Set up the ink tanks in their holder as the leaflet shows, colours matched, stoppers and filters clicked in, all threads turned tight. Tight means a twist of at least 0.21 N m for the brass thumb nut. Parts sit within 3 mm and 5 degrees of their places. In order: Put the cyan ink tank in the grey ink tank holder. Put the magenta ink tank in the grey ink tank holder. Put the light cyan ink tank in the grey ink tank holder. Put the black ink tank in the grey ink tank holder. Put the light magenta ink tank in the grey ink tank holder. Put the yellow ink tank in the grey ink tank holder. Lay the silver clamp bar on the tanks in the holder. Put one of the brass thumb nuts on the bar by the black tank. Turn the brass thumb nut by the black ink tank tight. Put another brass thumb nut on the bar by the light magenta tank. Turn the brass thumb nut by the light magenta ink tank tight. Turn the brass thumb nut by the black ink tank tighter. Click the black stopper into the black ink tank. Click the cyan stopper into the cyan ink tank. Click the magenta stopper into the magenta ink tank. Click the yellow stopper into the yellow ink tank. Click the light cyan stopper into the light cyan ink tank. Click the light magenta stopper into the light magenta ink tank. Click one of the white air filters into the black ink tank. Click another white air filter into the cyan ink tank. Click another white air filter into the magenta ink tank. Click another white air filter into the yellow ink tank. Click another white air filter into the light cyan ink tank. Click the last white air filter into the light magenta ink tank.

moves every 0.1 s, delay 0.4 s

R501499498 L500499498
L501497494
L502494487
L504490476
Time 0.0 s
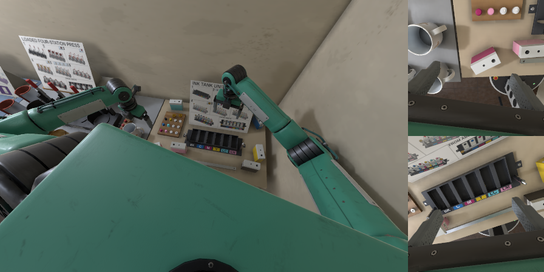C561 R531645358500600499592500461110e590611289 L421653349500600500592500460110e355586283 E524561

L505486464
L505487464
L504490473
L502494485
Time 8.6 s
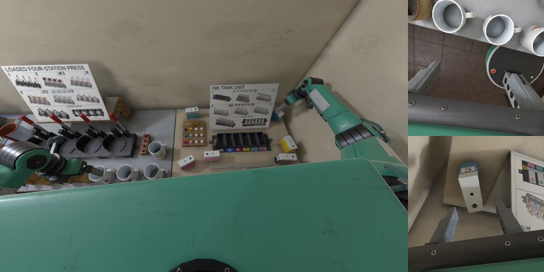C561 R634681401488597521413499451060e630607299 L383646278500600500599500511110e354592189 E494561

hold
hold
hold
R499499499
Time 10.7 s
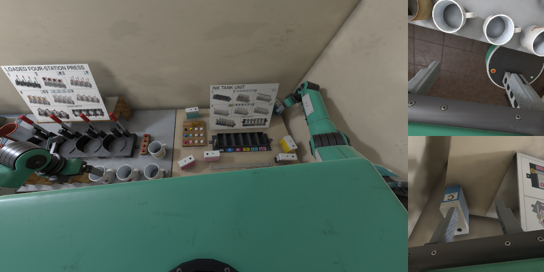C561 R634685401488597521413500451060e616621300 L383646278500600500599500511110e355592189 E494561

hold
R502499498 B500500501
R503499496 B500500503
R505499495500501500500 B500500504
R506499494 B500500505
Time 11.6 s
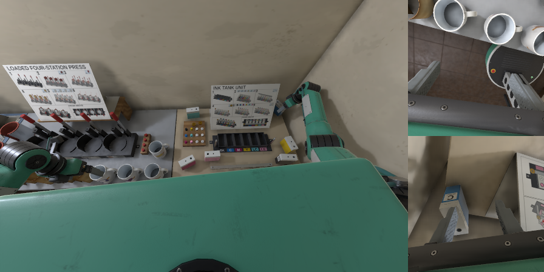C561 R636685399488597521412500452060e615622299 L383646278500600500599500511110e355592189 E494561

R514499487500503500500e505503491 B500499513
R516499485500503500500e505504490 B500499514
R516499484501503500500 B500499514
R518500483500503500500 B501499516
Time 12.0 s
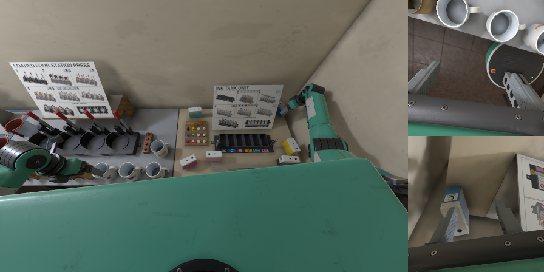C561 R641685395489597521411500454060e618623296 L383646278500600500599500511110e354592189 E494561

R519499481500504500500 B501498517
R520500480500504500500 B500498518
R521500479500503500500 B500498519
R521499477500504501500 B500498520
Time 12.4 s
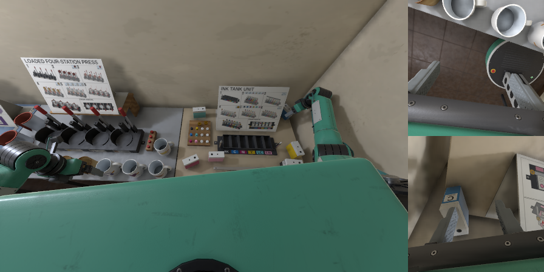C561 R648685389490597522409500459060e622624290 L383646279500600500599500511110e354592189 E494561

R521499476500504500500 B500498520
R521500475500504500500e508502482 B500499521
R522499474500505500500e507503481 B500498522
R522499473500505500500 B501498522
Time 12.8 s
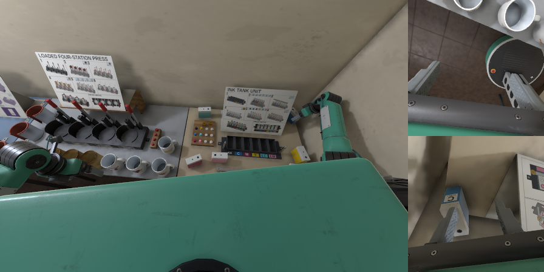C561 R658685380491597523407500464060e627625282 L383646279500600500599500511110e354592189 E494561

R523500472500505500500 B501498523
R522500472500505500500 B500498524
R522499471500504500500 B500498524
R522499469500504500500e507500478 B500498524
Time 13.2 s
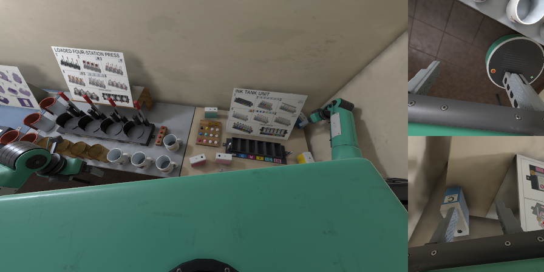C561 R667685369493597523404500471060e631626273 L383646279500600500599500511110e355592190 E494561

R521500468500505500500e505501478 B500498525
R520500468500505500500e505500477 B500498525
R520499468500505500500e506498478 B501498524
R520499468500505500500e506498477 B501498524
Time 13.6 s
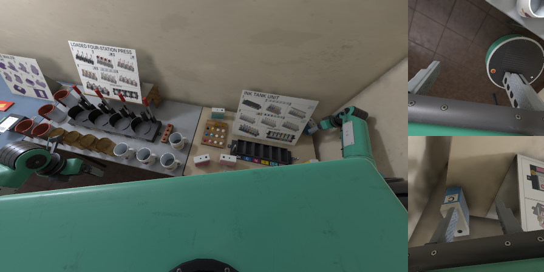C561 R676685359494597524403500476060e635625264 L383646279500600500599500511110e354592191 E494561

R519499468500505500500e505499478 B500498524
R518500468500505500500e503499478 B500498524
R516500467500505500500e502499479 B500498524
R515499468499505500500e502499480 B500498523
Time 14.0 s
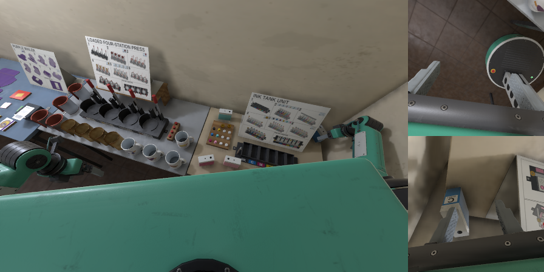C561 R686685344496597524401500485060e638625252 L383646279500600500599500511110e354592190 E494561

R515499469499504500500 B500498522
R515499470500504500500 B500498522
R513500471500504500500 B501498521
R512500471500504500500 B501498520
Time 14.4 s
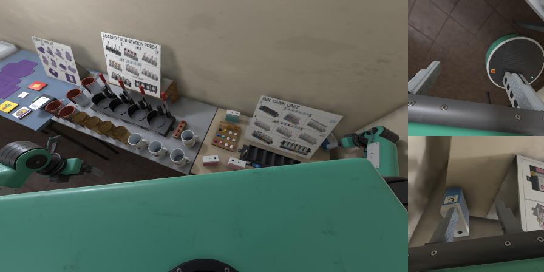C561 R694685330498597524400500492060e639625243 L383646279500600500599500511110e354592190 E494561

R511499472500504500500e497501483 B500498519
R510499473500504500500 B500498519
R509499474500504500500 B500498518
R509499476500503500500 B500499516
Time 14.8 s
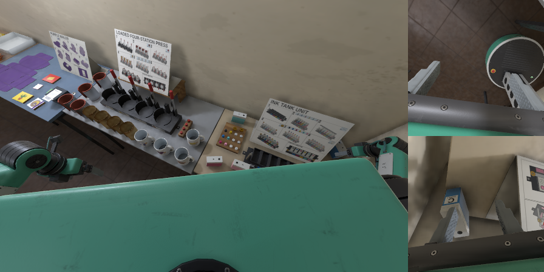C561 R700685318499597524400500498060e640624234 L383646279500600500599500511110e354592190 E494561

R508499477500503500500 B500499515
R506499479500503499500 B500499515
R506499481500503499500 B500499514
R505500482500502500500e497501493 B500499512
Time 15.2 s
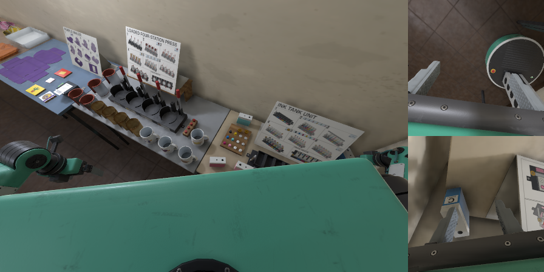C561 R704685307500597525400499504060e639623227 L383646279500600500599500511110e354592190 E494561

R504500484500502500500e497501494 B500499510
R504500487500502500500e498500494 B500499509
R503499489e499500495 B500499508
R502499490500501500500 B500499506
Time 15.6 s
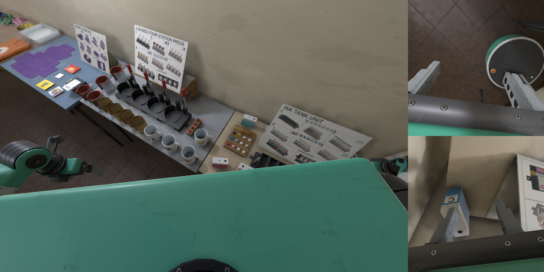C561 R707685298502597524400500508060e638623222 L383646279500600500599500511110e354592190 E494561

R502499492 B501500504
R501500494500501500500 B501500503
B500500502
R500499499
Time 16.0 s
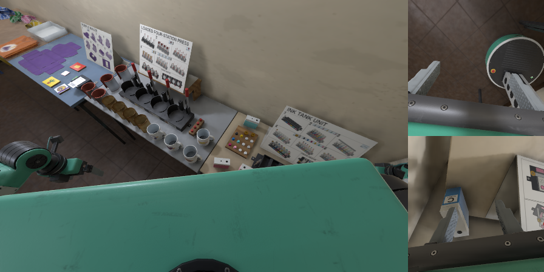C561 R709685294502597525400500510060e637623220 L383646279500600500599500511110e354592190 E494561

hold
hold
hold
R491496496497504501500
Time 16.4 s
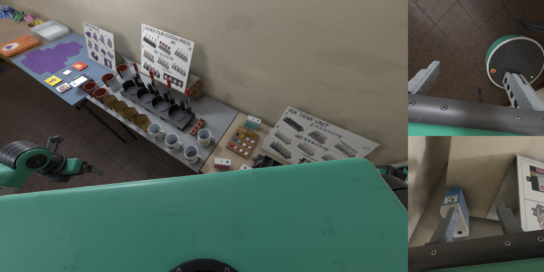C561 R709685292503597524401500511060e637623219 L383646279500600500599500511110e354592190 E494561

R481491492493509502500
R467485487489515504500
R457481484486523505500e490504485
R463484484487533505500e487510493
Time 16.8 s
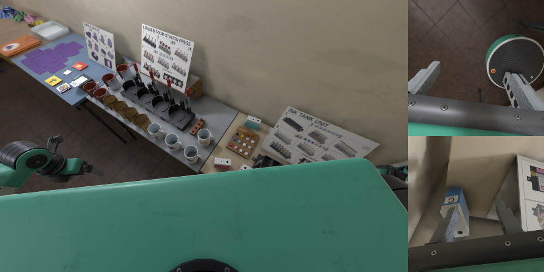C561 R708684292503597523401499513060e636623218 L383646279500600500599500511110e354592190 E494561

R477490489491540504500e487514502
R490497494495544502500e495507503
R499500497498546501500e498503502
R503501497499546500500e500501502
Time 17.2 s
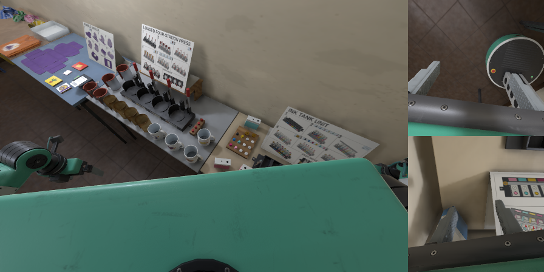C561 R693678286501600504412499547060e632626212 L383646279500600500599500511110e354592190 E494561

R503502497500546500500e501500501
R503501497500546500500e499502502
R503501497500546500500e500500501
R503501498500546500500e499501502
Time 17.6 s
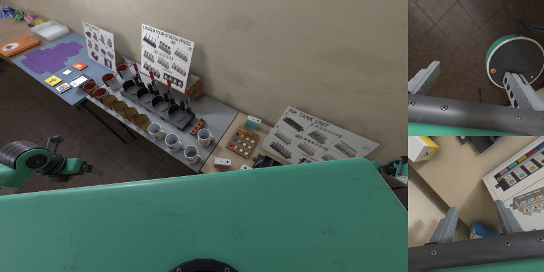C561 R691677284500600500461500592060e630628213 L383646279500600500599500511110e354592190 E494561

R503501497499546500500e499501502
R502501497499546500500e500500500
R504501498500546500500e500501502
R509503500500546500500e504499505
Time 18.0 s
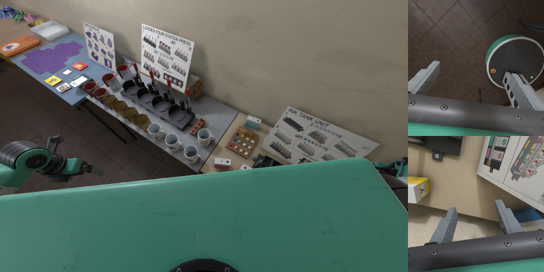C561 R692678283500600500531500595060e630628214 L383646279500600500599500511110e354592190 E494561

R517505504499545500500e506500515
R530507511499541499500e512498531
R541510517500536499500e522488537
R542511520500529500500e526483540
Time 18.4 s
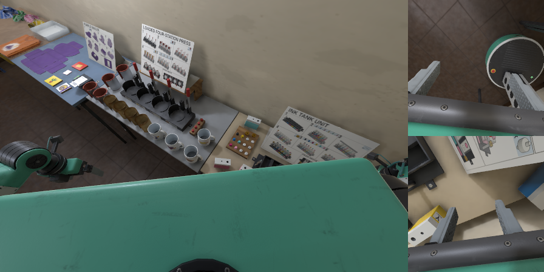C561 R695679282500600500585500553060e631628215 L383646279500600500599500511110e354592190 E494561

R538509519500521500500
R529505519500512499500
R521503518
R517502515500501499500
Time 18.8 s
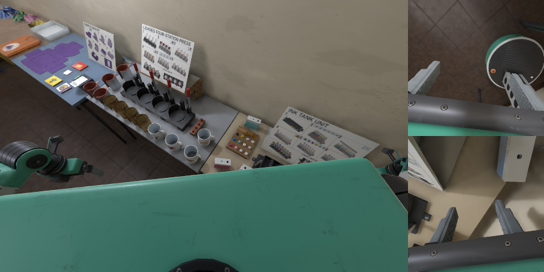C561 R710684289499600500600501500060e638624230 L383646279500600500599500511110e354592190 E494561

R514502513
R508501507
R502499502
hold
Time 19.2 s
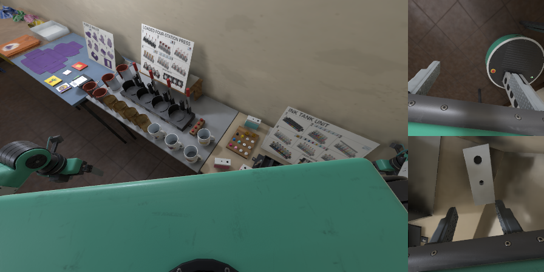C561 R721686297499600500599501489060e645618246 L383646279500600500599500511110e354592190 E494561

hold
hold
hold
R500509500500499499500
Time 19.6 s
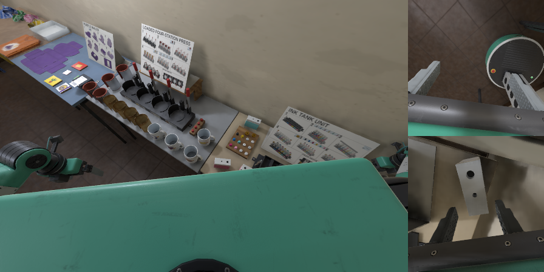C561 R723686299499600500599500489060e646616250 L383646279500600500599500511110e354592190 E494561

R501518499e502496507
R500521499
R501517499
R499511499
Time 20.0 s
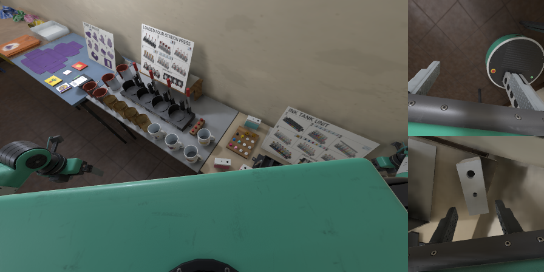C561 R723688299500600500599500489060e646616251 L383646279500600500599500511110e354592190 E494561

hold
R499499499
hold
R499499499500500500460
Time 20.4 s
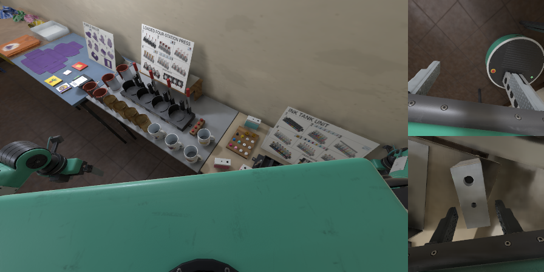C561 R724696299500600500599500489060e646615255 L383646279500600500599500511110e354592190 E494561

R499499500500500500460
R500499500501500500460
R500498499
hold
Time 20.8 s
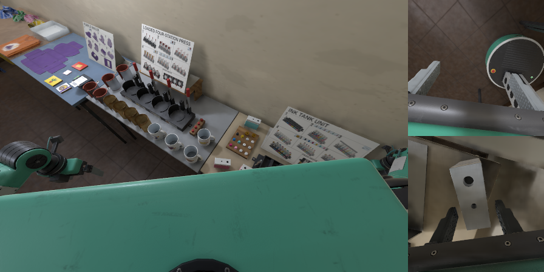C561 R724696299500600500599500489060e646615255 L383646279500600500599500511110e354592190 E494561

R499499498500500500460
R499499499500500500490
R499499499500500500490
R499498499500500500490
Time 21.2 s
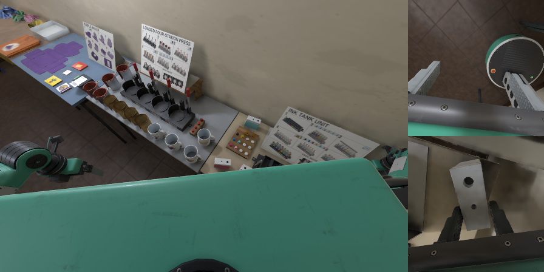C561 R724696299500600501599500489036e646615254 L383646279500600500599500511110e354592190 E494561

R500489499
R499478498
R495467493
R487463485
R475466473e489514447
R463474463
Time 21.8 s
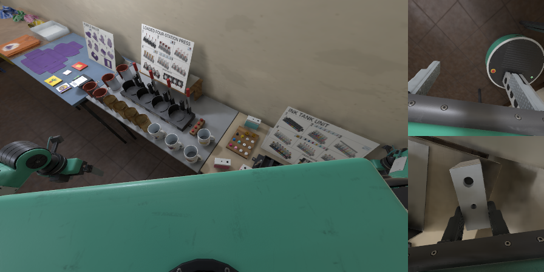C561 R723693299500600500599500489036e646615251 L383646279500600500599500511110e354592190 E494561

R457479456
R455481456500499501500
R454484460500492501500
R455486467500482501500
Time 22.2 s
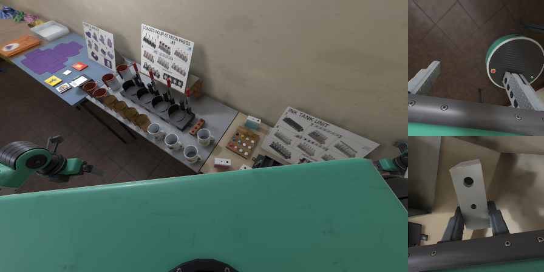C561 R715680291501600500599499490036e641620228 L383646279500600500599500511110e354592190 E494561

R462491481500470501500e482497464
R469497494500461501500
R474500504500457501500
R477501508501456500500
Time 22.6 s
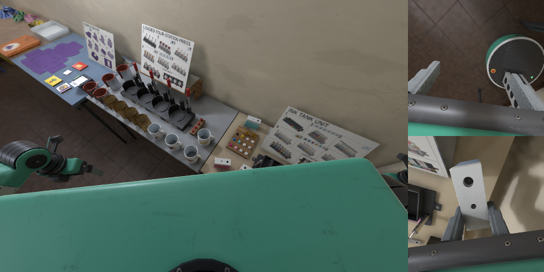C561 R699673275501600500600499495036e632623209 L383646279500600500599500511110e354592190 E494561

R479501508501456500500
R479501508501456500500
R479500508500456500500
R478501508500456500500
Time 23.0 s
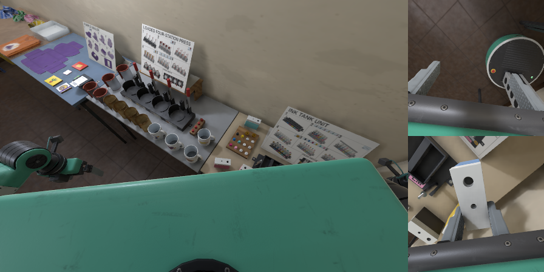C561 R683671271500600500584500555036e629618195 L383646279500600500599500511110e354592190 E494561

R478501508500457501500e501496498
R479501507500457501500e499500499
R479500508501457501500e501498499
R479500508501456500500e500500500
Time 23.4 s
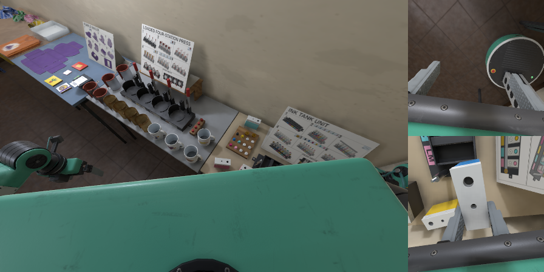C561 R673672275501600500530500595036e633610191 L383646279500600500599500511110e354592190 E494561

R478501508501456500500e500501501
R478501508500457501500e500501502
R479500508500456500500e505495502
R479500508500456500500e503499503
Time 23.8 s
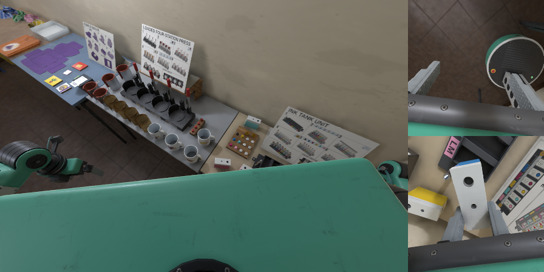C561 R664673278500600500465500594036e633610191 L383646279500600500599500511110e354592190 E494561

R479501508500456500500e505497503
R479501508500457501500e505497504
R478501508500456501500e505498505
R478500508500456500500e511490506
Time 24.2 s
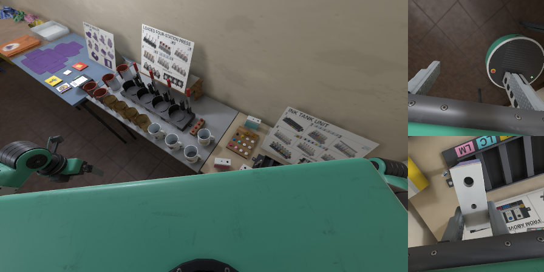C561 R654674282501600500414500551036e634609192 L383646279500600500599500511110e354592190 E494561

R478500508500456500500e509494507
R479501507500457500500e508496508
R479501507500457500500e514488510
R479500507500456500500e513490511
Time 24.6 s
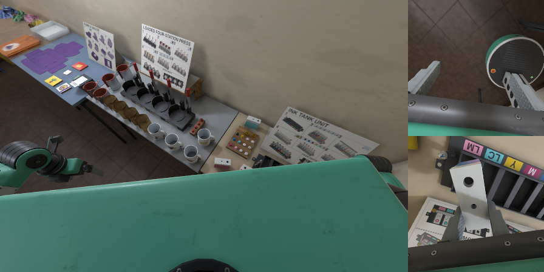C561 R645675285500600500401500486036e637607194 L383646279500600500599500511110e354592190 E494561

R479500508500456501500e509496512
R479500508500457500500e514490516
R479500508500456500500e520481521
R479501508500457500500
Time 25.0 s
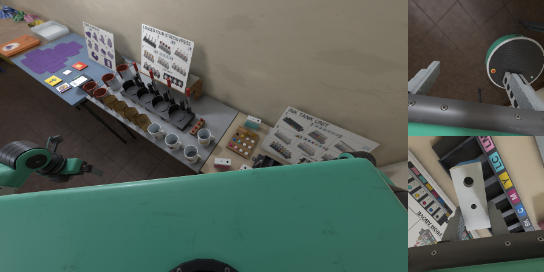C561 R635676289500600500431501428036e642604198 L383646279500600500599500511110e354592190 E494561

R479501508500457500500
R479500508500457500500
R478500508500456500500
R478501508500457500500
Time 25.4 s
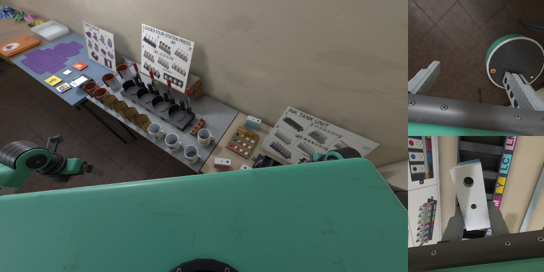C561 R627677292500600500483500401036e647599204 L383646279500600500599500511110e354592190 E494561

R476504509500461500500
R475507511500467500500e509494541
R478509510501481500500
R483510508501493500500
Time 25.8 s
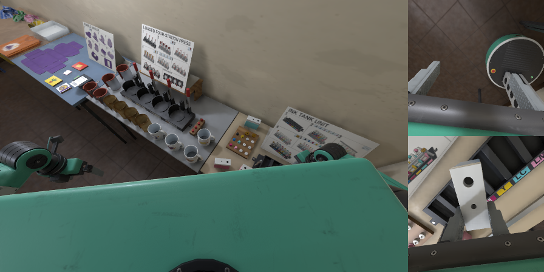C561 R616678296500600500555500417036e658587222 L383646279500600500599500511110e354592190 E494561

R489506504
R496501501
hold
hold
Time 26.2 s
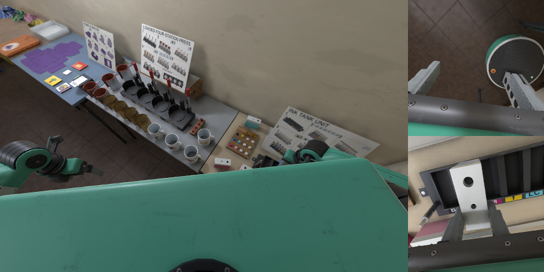C561 R607682300500600500583500445036e659589234 L383646279500600500599500511110e354592190 E494561

hold
hold
R501499499
hold
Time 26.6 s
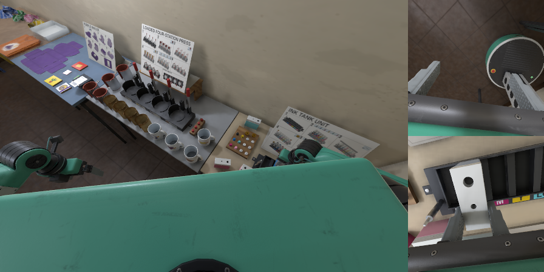C561 R605683301500600500584500445036e659591235 L383646279500600500599500511110e354592190 E494561

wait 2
R500500498
R499501496499499500500
R498503495499499501500
R498503496500499501500
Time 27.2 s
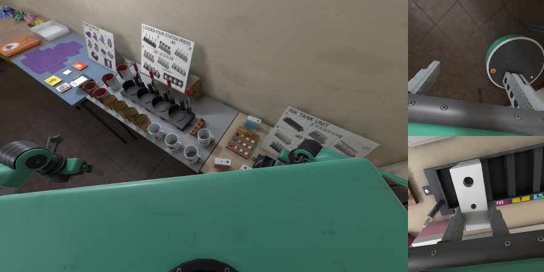C561 R605683301500600500584500445036e659591235 L383646279500600500599500511110e354592190 E494561

R499503497
R500503499
R500504499
R499504499
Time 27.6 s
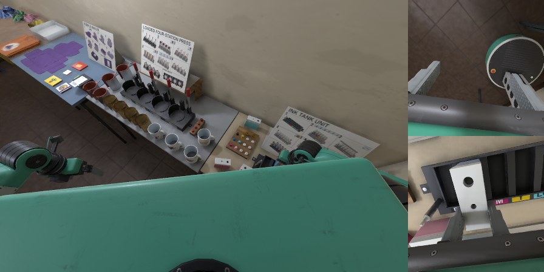C561 R604685299499600499584500446036e659592234 L383646279500600500599500511110e354592190 E494561

R500504500
R500504500
R500504499
R500504499
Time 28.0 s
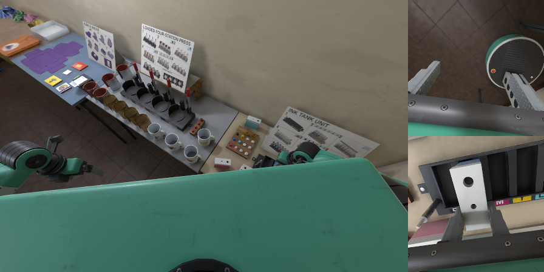C561 R604687299499600499584500446036e658593234 L383646279500600500599500511110e354592190 E494561

R500503499
R500503499
R500504499
R500504499
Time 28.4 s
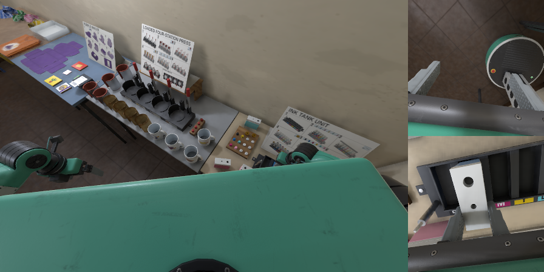C561 R604689299499600499584500446036e657596234 L383646279500600500599500511110e354592190 E494561

R500504499
R500504499
R500504499
R500503499
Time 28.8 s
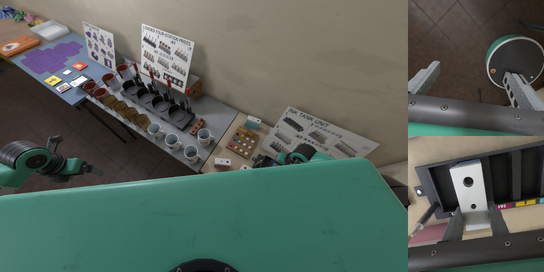C561 R604691299499600499584500446036e656597233 L383646279500600500599500511110e354592190 E494561

R500503499
R500503499
hold
hold
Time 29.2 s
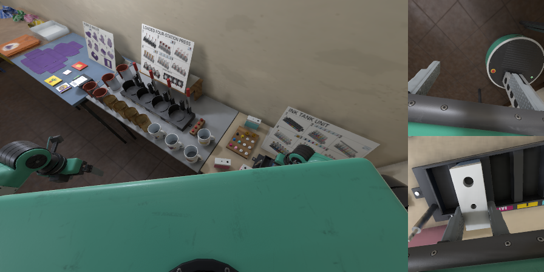C561 R604694299499600500584501446036e655599233 L383646279500600500599500511110e354592190 E494561

R500500499499499500510
R500500499499499500508
R500500499500500501500
hold
